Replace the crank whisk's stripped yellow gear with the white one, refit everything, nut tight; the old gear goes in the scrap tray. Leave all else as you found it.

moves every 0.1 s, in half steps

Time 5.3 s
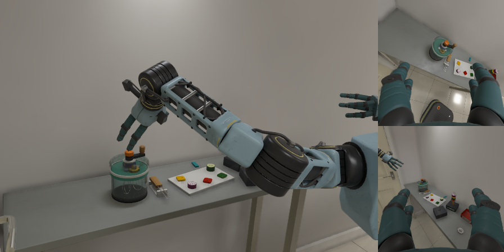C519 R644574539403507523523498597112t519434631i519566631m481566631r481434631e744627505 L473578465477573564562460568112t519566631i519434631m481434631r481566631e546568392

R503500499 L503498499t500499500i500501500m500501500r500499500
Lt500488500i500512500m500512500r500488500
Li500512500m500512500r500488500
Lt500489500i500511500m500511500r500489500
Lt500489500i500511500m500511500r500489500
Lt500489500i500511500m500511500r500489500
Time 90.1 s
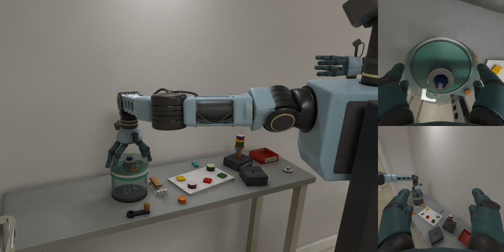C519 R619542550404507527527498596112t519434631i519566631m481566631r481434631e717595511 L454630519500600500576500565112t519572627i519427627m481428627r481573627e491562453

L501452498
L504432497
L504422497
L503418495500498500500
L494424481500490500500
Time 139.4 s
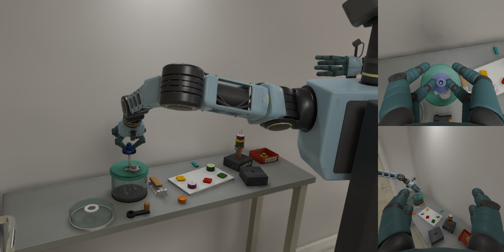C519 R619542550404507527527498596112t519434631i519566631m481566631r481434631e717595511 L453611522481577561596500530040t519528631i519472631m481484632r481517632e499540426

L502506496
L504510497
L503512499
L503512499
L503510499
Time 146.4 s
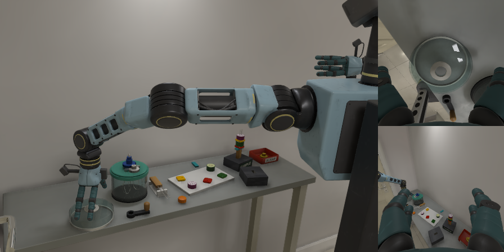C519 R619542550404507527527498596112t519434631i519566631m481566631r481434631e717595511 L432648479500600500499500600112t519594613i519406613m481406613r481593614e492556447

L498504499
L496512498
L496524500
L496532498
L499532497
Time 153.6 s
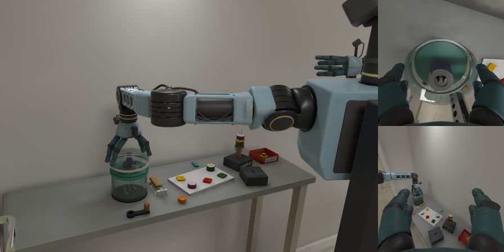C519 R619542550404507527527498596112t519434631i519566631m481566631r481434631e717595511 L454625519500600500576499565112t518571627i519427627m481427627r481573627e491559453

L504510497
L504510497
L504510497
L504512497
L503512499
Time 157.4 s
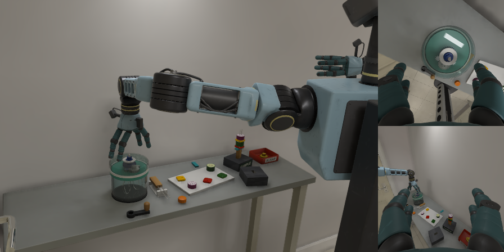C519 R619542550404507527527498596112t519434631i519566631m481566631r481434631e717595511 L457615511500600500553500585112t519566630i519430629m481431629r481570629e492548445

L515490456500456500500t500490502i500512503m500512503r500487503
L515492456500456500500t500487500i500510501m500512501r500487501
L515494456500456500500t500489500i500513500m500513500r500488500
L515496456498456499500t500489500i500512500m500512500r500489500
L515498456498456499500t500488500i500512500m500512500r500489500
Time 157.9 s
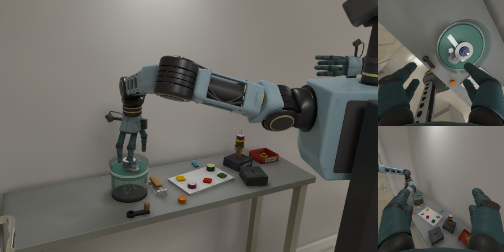C519 R619542550404507527527498596112t519434631i519566631m481566631r481434631e717595511 L460614503500600500525500597087t519550631i519447631m481448631r481554631e496538438

L515500456500454500500t500489500i500512500m500512500r500489500
L517502457500456500500t500489500i500512500m500512500r500489500
L518504455501456498500t500489500i500512500m500512500r500489500
L518508455499456497500t500488500i500512500m500512500r500489500
L515510456498456499500t500490500i500512500m500512500r500488500
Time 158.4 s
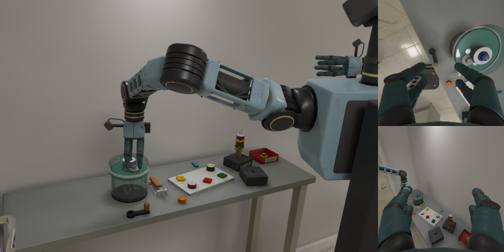C519 R619542550404507527527498596112t519434631i519566631m481566631r481434631e717595511 L463615493500600500489500599049t519530631i519465631m481466631r481536631e500531433

L515516456498456499500t500495500i500510500m500505500r500488500
L514524458500458500500t500497500i500505500m500505500r500495500
L513540466500464500500i500504500m500504500r500495500
L510554476500476500500t500495499i500506499m500507499r500494499
L507566486500486500500t500499500i500502500m500502500r500497500
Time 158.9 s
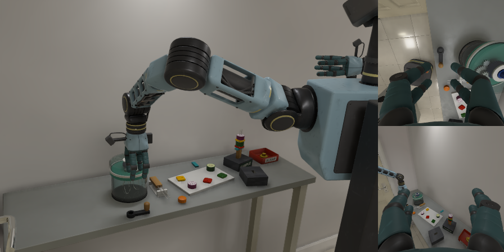C519 R619542550404507527527498596112t519434631i519566631m481566631r481434631e717595511 L465623486501600500463500593034t519524631i519475631m481475631r481526631e502528431

L504570493t500501500
L501572498t500502500e479534519
L501570498e480536517
L504568497e480540517
L504562497e484532519
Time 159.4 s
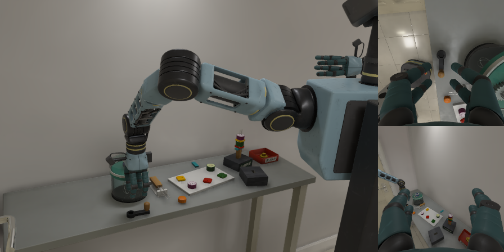C519 R619542550404507527527498596112t519434631i519566631m481566631r481434631e717595511 L466639485501600500461501592035t519526631i519474631m481474631r481526631e498535435

L504550497e487526516
L503534499
L503518499
hold
hold
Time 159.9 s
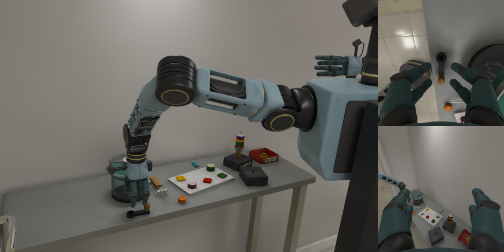C519 R619542550404507527527498596112t519434631i519566631m481566631r481434631e717595511 L466645485501600500462500592035t519526631i519474631m481474631r481526631e496539437

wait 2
L501506498
L501516498
L501530498
L500540500
L501546498
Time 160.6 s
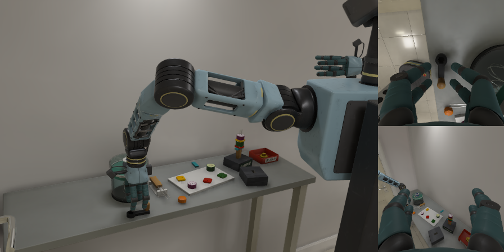C519 R619542550404507527527498596112t519434631i519566631m481566631r481434631e717595511 L465650486501600500462500592035t519526631i519474631m481474631r481526631e495541439

L501546498
L503536499501500503500
L501524498
L503512499
hold
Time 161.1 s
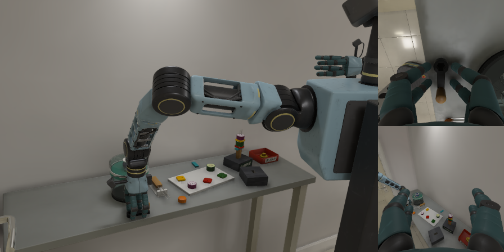C519 R619542550404507527527498596112t519434631i519566631m481566631r481434631e717595511 L465657486500600500461500592035t519526631i519474631m481474631r481526631e493546441

hold
hold
Lt500495500i500505500m500505500r500494500
hold
Lt500495500i500505500m500505500r500494500
Lt500495500i500505500m500505500r500494500
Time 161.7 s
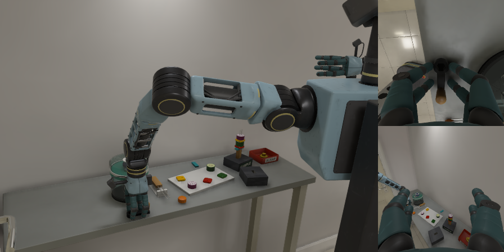C519 R619542550404507527527498596112t519434631i519566631m481566631r481434631e717595511 L465657486500600500461500592027t519522631i519478631m481479631r481520631e493546441

Lt500501500i500501500m500505500r500494500
Lt500501500m500505500r500494500
Lm500505500r500494500
Lm500505500r500494500
Lm500505500r500499500
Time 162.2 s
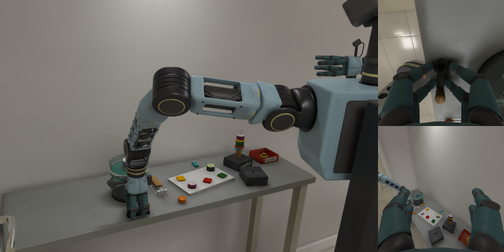C519 R619542550404507527527498596112t519434631i519566631m481566631r481434631e717595511 L465657486500600500461500592028t519523631i519478632m481484632r481514632e493546441

Lt500494498i500510497m500508497r500491496
Lt500487496i500519493m500517492r500482491
Lt500483494i500526489m500524488r500474487
Lm500523488r500476487
hold
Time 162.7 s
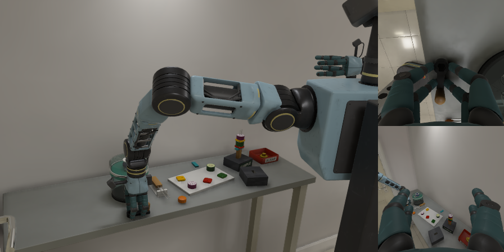C519 R619542550404507527527498596112t519434631i519566631m481566631r481434631e717595511 L465657486500600500461500592023t519520630i519480631m481486631r481512631e493546441

hold
L501488498r500477488
L501474498
L503454499
L504438497
L503426499
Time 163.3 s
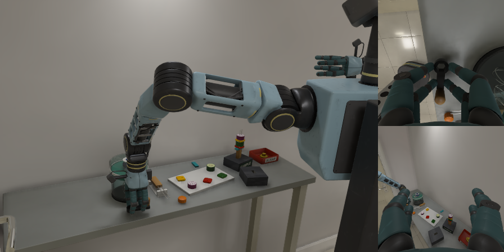C519 R619542550404507527527498596112t519434631i519566631m481566631r481434631e717595511 L465651486499600500462500592023t519520630i519480631m481486631r481512631e494542439

L503422499500498500500
L499410511500494500500
L496402521498488499500
L491396540499480497500
L489400557501472498500e499500502
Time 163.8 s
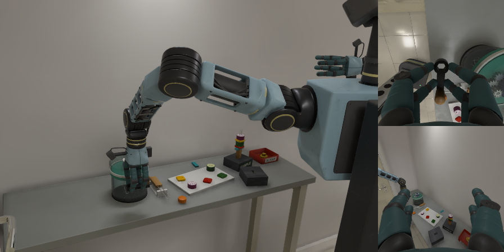C519 R619542550404507527527498596112t519434631i519566631m481566631r481434631e717595511 L465634488499600500458500591023t519520630i519480631m481486631r481512631e498533435

L486414573501464498500
L483428583500460500500
L481444587500458500500
L483456588500458500500
L483466588502458501500
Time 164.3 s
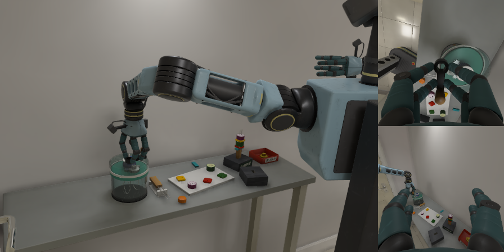C519 R619542550404507527527498596112t519434631i519566631m481566631r481434631e717595511 L460617506500600499433501574023t519520630i519481631m481486631r481512631e494540441

L485476584502458501500
L487488574502462501500
L489500562500468500500
L494512539500478500500
L498516521
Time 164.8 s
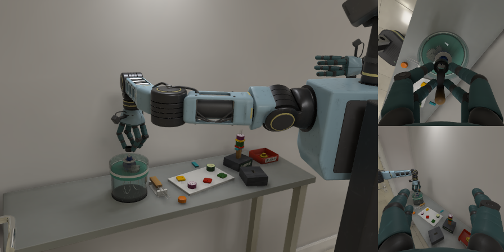C519 R619542550404507527527498596112t519434631i519566631m481566631r481434631e717595511 L457615522501600499416501554023t519520630i519481631m481486631r481512631e491560453

L501512507501496503500
hold
hold
hold
hold
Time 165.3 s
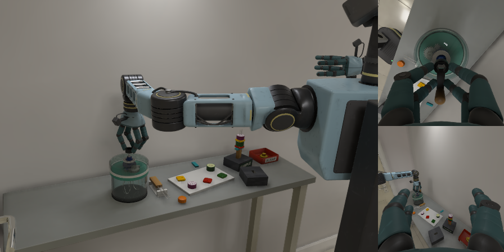C519 R619542550404507527527498596112t519434631i519566631m481566631r481434631e717595511 L457616523500600500415500552023t519520630i519481631m481486631r481512631e491561454

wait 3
L502498496
L502500496
L502502496
L504506497
L504508497
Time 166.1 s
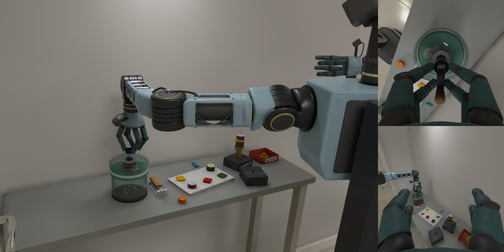C519 R619542550404507527527498596112t519434631i519566631m481566631r481434631e717595511 L457617523500600500415500552023t519520630i519481631m481486631r481512631e491561454

L504512497
L502512496
L502512496
L502512496502500501500
L504512497
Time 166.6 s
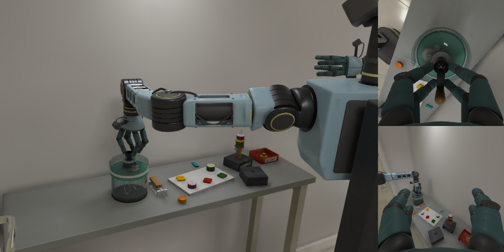C519 R619542550404507527527498596112t519434631i519566631m481566631r481434631e717595511 L457620523500600500415500552023t519520630i519481631m481486631r481512631e491562454

L504510497
L504510497
L504512497
L504512497
L503510499
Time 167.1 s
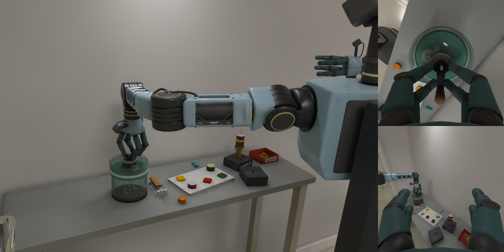C519 R619542550404507527527498596112t519434631i519566631m481566631r481434631e717595511 L457623523500600500415500552023t519520630i519481631m481486631r481512631e491562454

hold
L504498497
L501498498
L501498498
hold
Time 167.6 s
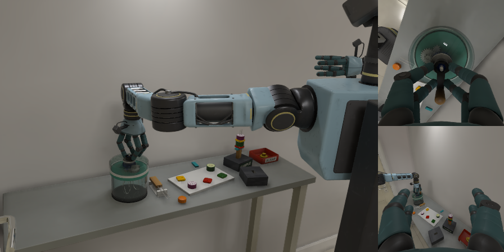C519 R619542550404507527527498596112t519434631i519566631m481566631r481434631e717595511 L457623523500600500415500552023t519520630i519481631m481486631r481512631e491562454

hold
hold
Lt500487495i500521491m500520490r500481491
Lt500495498i500509497m500509497r500492497
Lt500501500i500499500m500499500r500501500
Lt500503500i500497500m500497500r500503500
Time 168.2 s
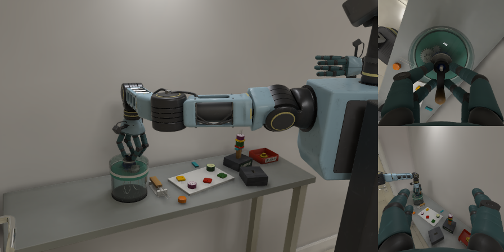C519 R619542550404507527527498596112t519434631i519566631m481566631r481434631e717595511 L457623523500600500415500552026t519522630i519479631m481485631r481514631e491562454

Lt500504500i500495500m500495500r500504500
Lt500507501i500494500m500489500r500513500
Lt500505501i500496500r500511500
Lt500501500i500498500m500493500
hold
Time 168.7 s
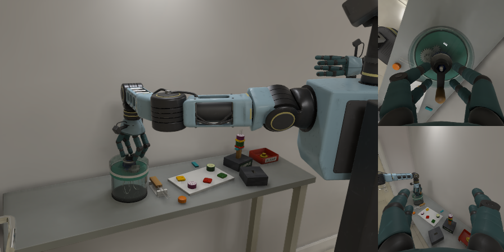C519 R619542550404507527527498596112t519434631i519566631m481566631r481434631e717595511 L457623523500600500415500552037t519527631i519474631m481474631r481526631e491562454

L504496497
L502486496
L501472498
L501450498
L504436497
L512428495500504500500
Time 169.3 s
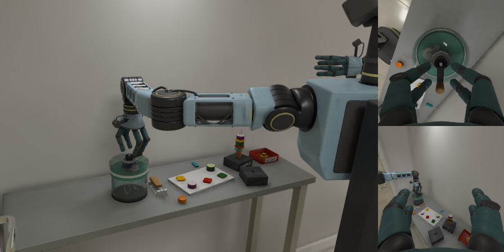C519 R619542550404507527527498596112t519434631i519566631m481566631r481434631e717595511 L457617523500600500415500552037t519526631i519474631m481473631r481526631e491560454

L525430490500510500500
L552444481500520500500
L578464474500532500500
L598492466498540499500
L606514462499542497500
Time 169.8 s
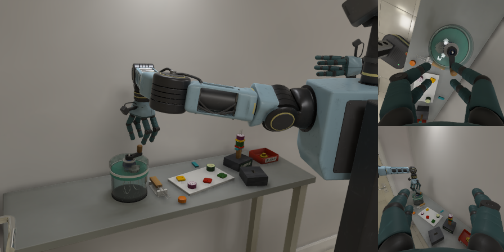C519 R619542550404507527527498596112t519434631i519566631m481566631r481434631e717595511 L468606520499600500425499566037t519526631i519474631m481473631r481526631e492546446

L609536461499542497500
L609552461499542497500
L603568464499542497500
L596580465499540497500
L584594471499536497500
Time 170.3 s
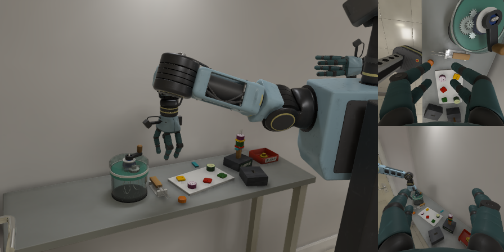C519 R619542550404507527527498596112t519434631i519566631m481566631r481434631e717595511 L490618512499600500448500586037t519526631i519474631m481473631r481526631e496537441

L573602474499530497500
L559608480501524498500
L546610485501518498500
L530600488
L518584491501506498500
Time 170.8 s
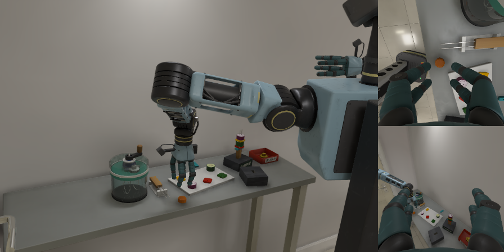C519 R619542550404507527527498596112t519434631i519566631m481566631r481434631e717595511 L502641509500600500464500593037t519526631i519474631m481473631r481526631e493544445

L510560494
L506540496
L502520496
L501508498
hold
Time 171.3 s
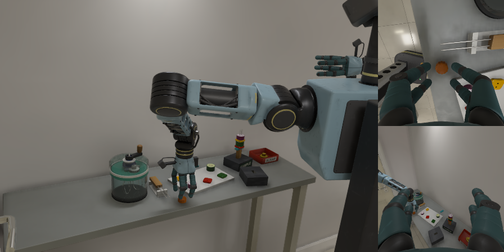C519 R619542550404507527527498596112t519434631i519566631m481566631r481434631e717595511 L503650508501600500465500594037t519526631i519474631m481473631r481526631e492550447

hold
hold
L500504500501500503500t500496500i500505500m500506500r500494500
L497514501
L496526498t500496500i500505500
L498534499t500496500i500505500m500504500r500496500
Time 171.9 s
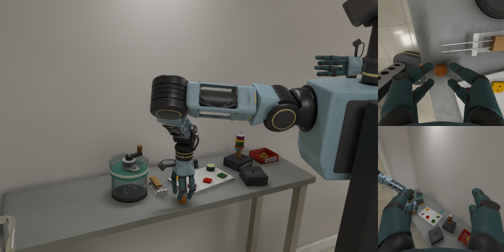C519 R619542550404507527527498596112t519434631i519566631m481566631r481434631e717595511 L502653508500600500465500594028t519522631i519478631m481479631r481521631e492551448

L499532497t500496500
L501524498t500496499i500507498m500508498r500492498
Lt500498500i500501500m500501500r500499500
Lt500495499i500510497m500510497r500490497
Lt500500501i500498501m500498501r500502501
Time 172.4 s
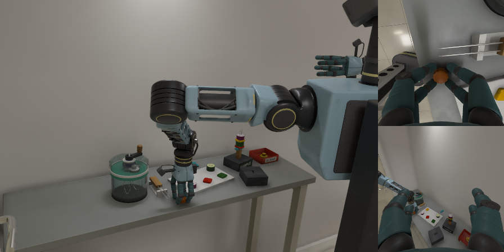C519 R619542550404507527527498596112t519434631i519566631m481566631r481434631e717595511 L502657508500600500465500594014t519516630i519486630m481486630r481514630e491555448

hold
Lm500495501r500505501
Lt500496500i500503500m500504500r500496500
Li500504500m500505500r500495500
Lt500495500i500505500
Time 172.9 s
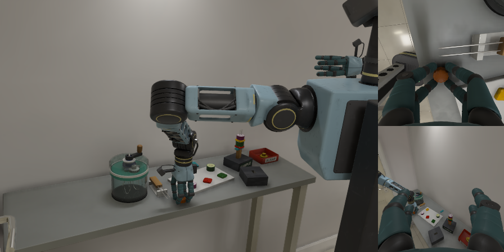C519 R619542550404507527527498596112t519434631i519566631m481566631r481434631e717595511 L502657508500600500465500594012t519514631i519486631m481486631r481514631e491555448

Lt500495500i500504500m500505500r500495500
Lt500495500i500504500m500505500r500495500
Lt500495500i500504500m500505500r500495500
Lt500499499i500503499m500503499r500497499
Lt500496497i500508496m500508496r500492496
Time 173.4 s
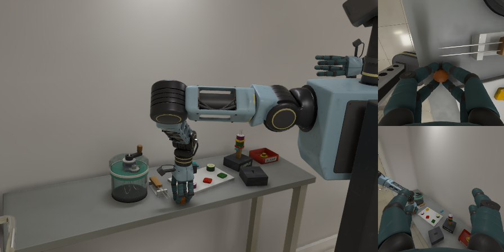C519 R619542550404507527527498596112t519434631i519566631m481566631r481434631e717595511 L502657508500600500465500594005t519510631i519489631m481490631r481510631e491555448

Lt499493496i500513493m500513493r500487493
Lt499492497i500513494m500513494
Lm500512494r500488494
hold
Lt500493497
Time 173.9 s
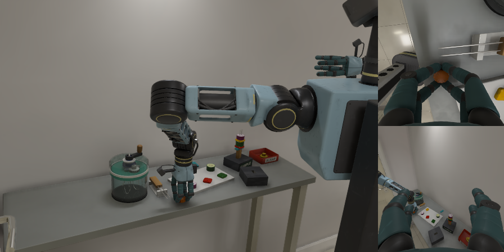C519 R619542550404507527527498596112t519434631i519566631m481566631r481434631e717595511 L502657508500600500465500594000t519508630i519492629m481493630r481507630e491555448

hold
hold
L503486499
L501468498500498500500
L496438500500490500500
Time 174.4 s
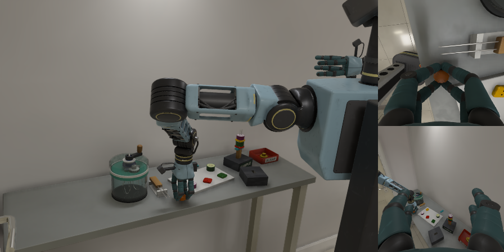C519 R619542550404507527527498596112t519434631i519566631m481566631r481434631e717595511 L502654508500600500464500593000t520507629i519492629m481493629r481507630e492553448

L487412500500476500500
L473394504500448500500
L458388508500422500500
L447398512500402500500e511464474
L442412513500394500500e508478479
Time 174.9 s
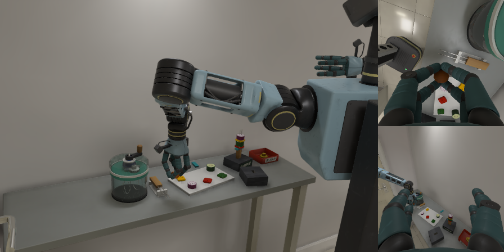C519 R619542550404507527527498596112t519434631i519566631m481566631r481434631e717595511 L494632510499600500425499566000t520507629i519493629m481493629r481507630e494541443

L440430512500390500500
L440440512500388500500
L440450512500386500500
L439456514500388500500
L440462512500388500500
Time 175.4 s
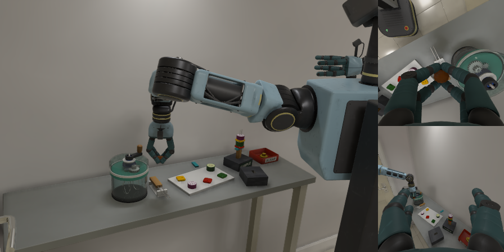C519 R619542550404507527527498596112t519434631i519566631m481566631r481434631e717595511 L480621513500600500401500489000t520507629i519493629m481493629r481507630e495539442

L440466512500388500500
L440470512500388500500
L439474514500388500500
L442478513502388501500
L442482513502386501500
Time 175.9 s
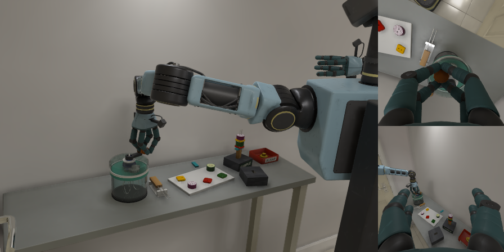C519 R619542550404507527527498596112t519434631i519566631m481566631r481434631e717595511 L467615516501600500442500419000t520507629i519493629m481493629r481507630e493543446

L442486513501388503500
L443490512499392502500
L450498511500404500500
L458506508500420500500
L473512504501446503500
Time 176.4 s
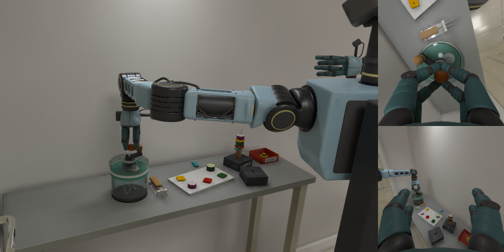C519 R619542550404507527527498596112t519434631i519566631m481566631r481434631e717595511 L455614519501600500511500401000t520507629i519493629m481493629r481507630e491555451

L486516502501468503500
hold
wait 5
L504498497
hold
hold
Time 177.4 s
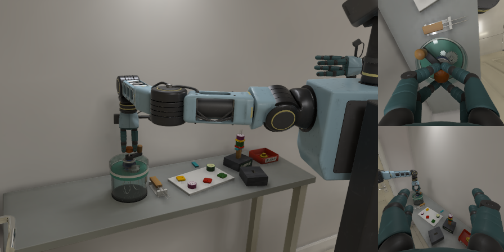C519 R619542550404507527527498596112t519434631i519566631m481566631r481434631e717595511 L454616519500600500520500402000t520507629i519493629m481493629r481507630e491557452

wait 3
L504500497
L504504497
L504508497
L502510496
L502510496
